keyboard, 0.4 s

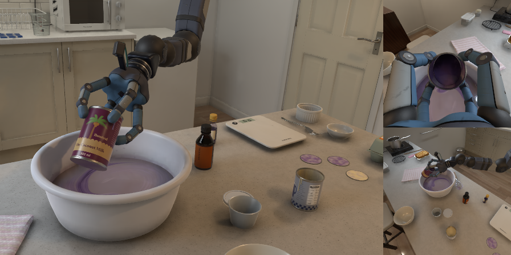R -148 286 675, -26 39 -88, -60 65 47, 63, tips 0 -39 146, 39 1 146, -1 39 146, -39 0 146. Base. Camera 1405, 2 38 92, 100 -6 0

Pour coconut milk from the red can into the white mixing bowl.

> f3 s2 k8 j2 x15
